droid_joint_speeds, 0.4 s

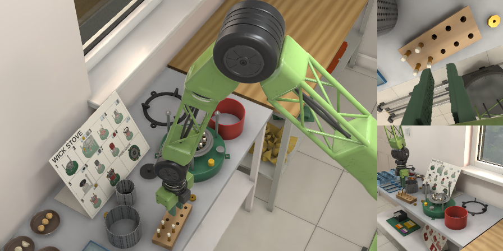R joints -15 44 122 0 15 24, 706 177 100, 0 0 -100, -14 -99 0, 20. Torso joints 609. Base. Camera 246 886 1445, 33 -57 -75, -86 -51 0

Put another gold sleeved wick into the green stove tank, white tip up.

[-0.08, 0.12, 0.00, 0.03, -0.13, -0.27, 0.81, 0.000, 0.000, 0.000, 0.000]
